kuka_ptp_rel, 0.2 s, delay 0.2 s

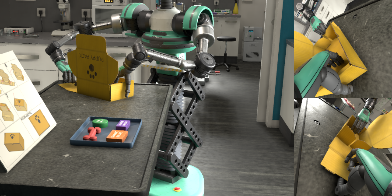R joints 74 57 -79 79 123 -64 -78, 516 -230 0, 2 13 -99, 9 99 13, 29, tips 16 16 107, 16 78 108, 7 44 74, -10 40 66, -22 39 60. L joints 53 30 -40 86 77 -82 -63, 530 92 19, 16 1 -99, 9 100 3, 70, tips 15 -4 124, 21 -89 126, 4 -89 125, -13 -90 121, -28 -92 108. Torso joints 261. Base. Camera 2000 1318 484, -78 -57 -25, -59 80 2

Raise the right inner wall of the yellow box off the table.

R: PTP_REL {A1 0.76, A2 0.50, A3 -0.09, A4 0.07, A5 3.62, A6 -0.22, A7 -1.30}
R: GRIP(29.9)
L: PTP_REL {A1 -0.07, A2 -0.02, A3 -0.03, A4 -0.11, A5 -0.01, A6 0.08, A7 -0.10}
L: GRIP(75.7)
L: SET_index({index_x 0.4, index_y 1.0, index_z 0.1})
